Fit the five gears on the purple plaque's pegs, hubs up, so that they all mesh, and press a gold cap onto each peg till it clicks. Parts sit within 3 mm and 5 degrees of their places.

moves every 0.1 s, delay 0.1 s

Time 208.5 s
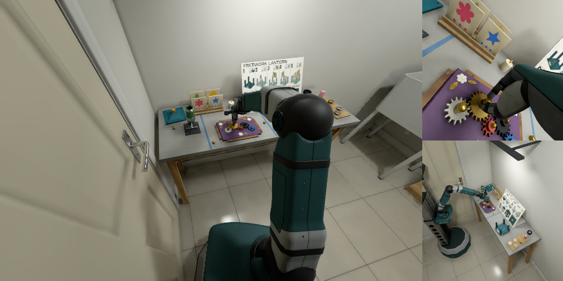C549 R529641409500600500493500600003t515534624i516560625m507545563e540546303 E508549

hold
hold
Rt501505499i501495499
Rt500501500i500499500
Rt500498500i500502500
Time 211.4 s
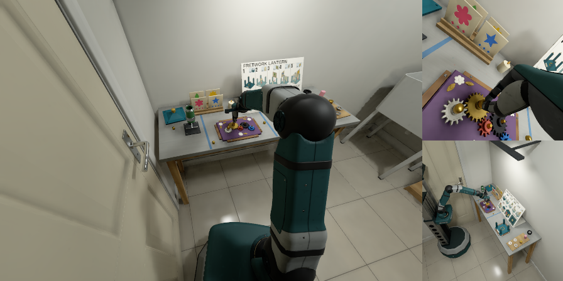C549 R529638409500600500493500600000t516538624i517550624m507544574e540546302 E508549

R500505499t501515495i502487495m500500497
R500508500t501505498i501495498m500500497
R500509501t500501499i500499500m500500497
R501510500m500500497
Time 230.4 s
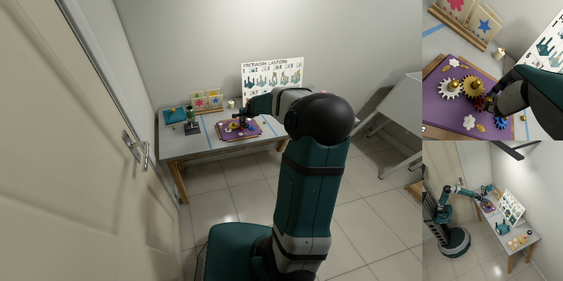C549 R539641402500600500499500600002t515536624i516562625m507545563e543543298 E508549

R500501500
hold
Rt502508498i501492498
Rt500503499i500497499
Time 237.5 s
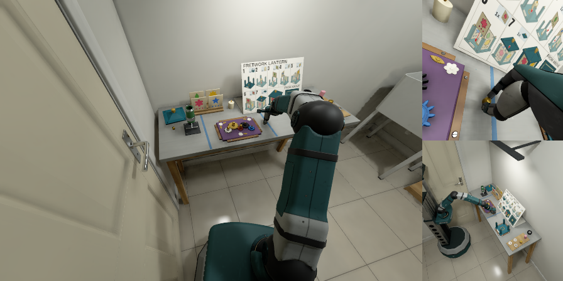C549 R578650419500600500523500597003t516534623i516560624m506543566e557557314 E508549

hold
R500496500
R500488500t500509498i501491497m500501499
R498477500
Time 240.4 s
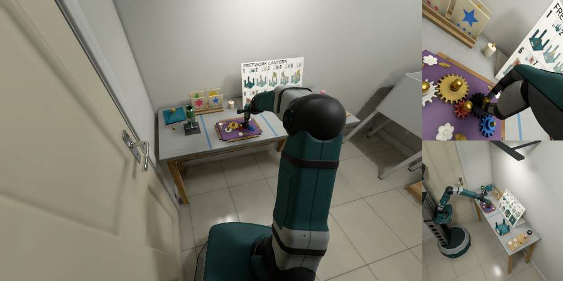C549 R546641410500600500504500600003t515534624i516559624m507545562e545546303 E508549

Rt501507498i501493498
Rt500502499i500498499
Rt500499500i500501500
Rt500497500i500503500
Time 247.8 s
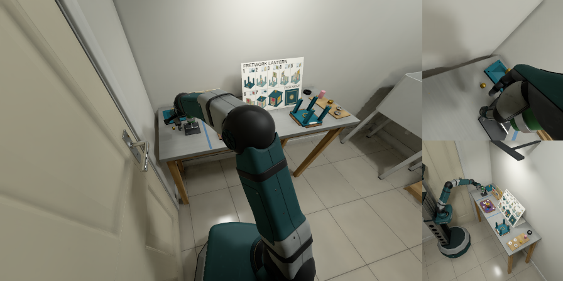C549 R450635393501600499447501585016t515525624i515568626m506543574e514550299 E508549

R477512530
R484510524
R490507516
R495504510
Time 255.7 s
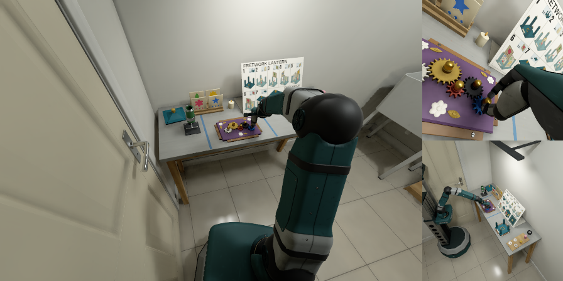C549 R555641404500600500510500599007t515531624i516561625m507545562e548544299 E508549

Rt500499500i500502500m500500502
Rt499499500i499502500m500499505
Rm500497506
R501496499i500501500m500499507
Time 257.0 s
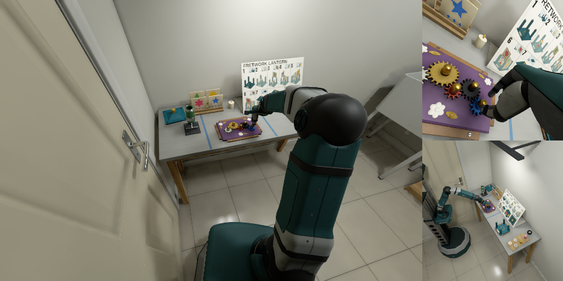C549 R555638404500600500510500599008t515530624i516563626m506543574e548543298 E508549

Rt500503501i500495500
Rt500503500i501495500
Rt500503500i501495500
Rt500505500i501494500
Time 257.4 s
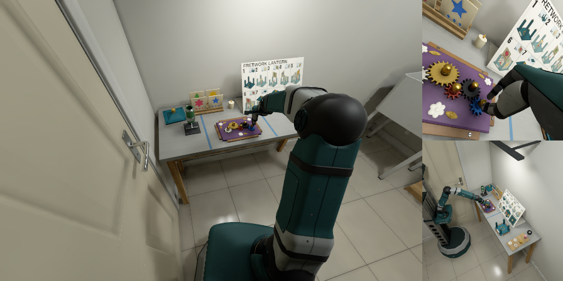C549 R555638404500600500510500599002t515533625i516558626m506544574e548543298 E508549

Ri501495500
Rt500504500i500495499
Rt500505500i500497499
Rt500505500
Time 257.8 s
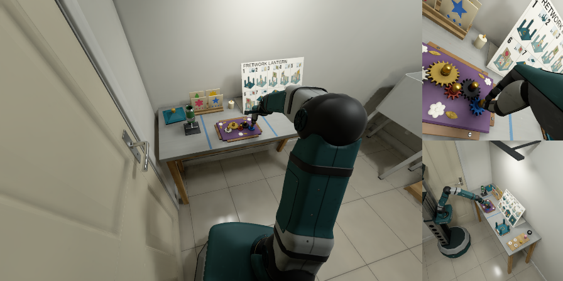C549 R555638404500600500510500599000t515538625i517551626m506544574e548543298 E508549

R500503500t500502499i500498499
R500506500t500504498i501494498m500500498
R500509500m500500497
R500509500t500507498i501492498m500500497
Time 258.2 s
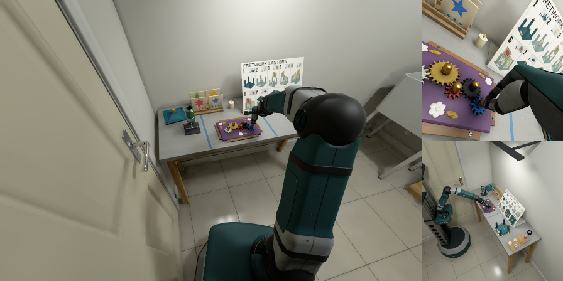C549 R555639404500600500510500599000t515540624i517552625m506544574e548543298 E508549

R500509499m500500497
Rt501507498
hold
hold
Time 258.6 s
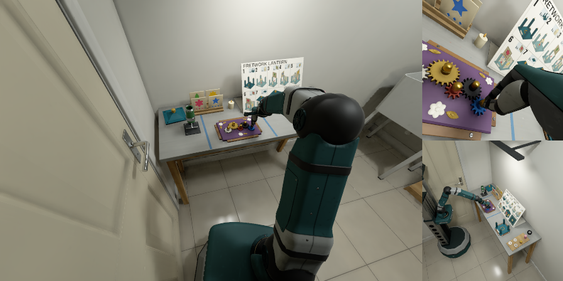C549 R555640404500600501510499599000t515540624i517550625m506544570e548543299 E508549

R500498499t501504498i501496498
R500488499t500495500i499507501m500500502
R500473499t500483500i498522501m500500504
R500461498t500480501i498524501m500500504
R500454497t500484500i499518499
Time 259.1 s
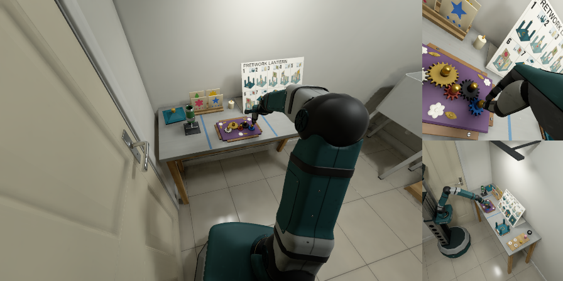C549 R555633404500600500510500599007t515531624i516562626m506544572e547541295 E508549

R500452495
R499457489500501500500
R498467484
R498484480
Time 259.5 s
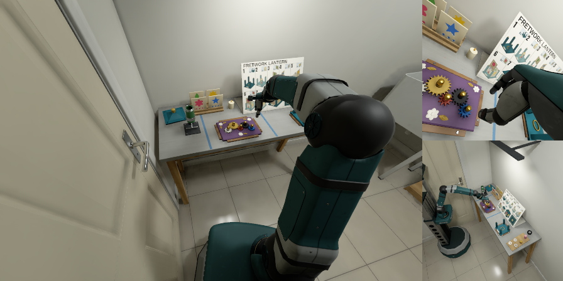C549 R555615400500600501511499599025t515520624i515574625m506544574e546536286 E508549

R498498481
R499506487
R500506494
R500504499
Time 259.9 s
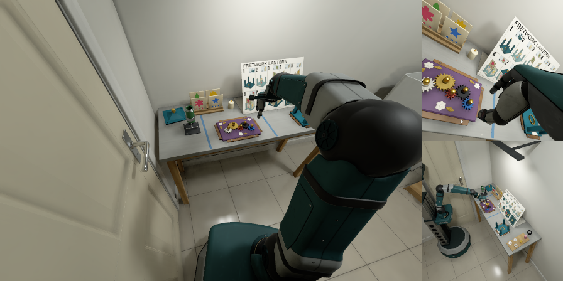C549 R554613394500600501511499599025t515519624i515575625m506544574e546535281 E508549

hold
R500500500500500500500
hold
hold
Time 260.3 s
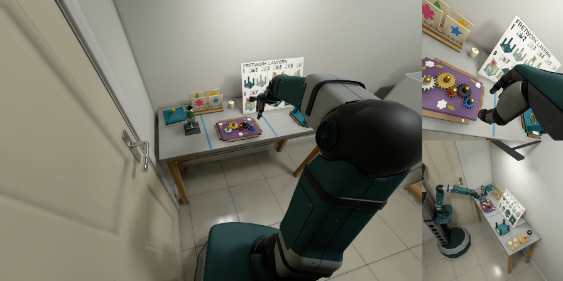C549 R554614394500600500511500599025t515519624i515575625m506544574e546535281 E508549

hold
hold
hold
hold
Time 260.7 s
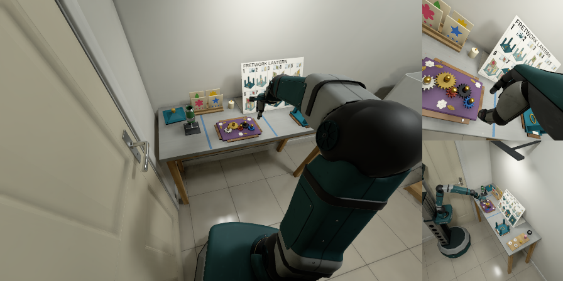C549 R554614394500600500511500599025t515519624i515575625m506544574e546535281 E508549

hold
hold
hold
hold
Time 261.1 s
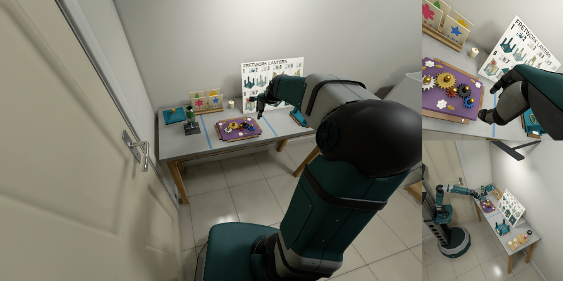C549 R554614394500600500511500599025t515519624i515575625m506544574e546535281 E508549

done
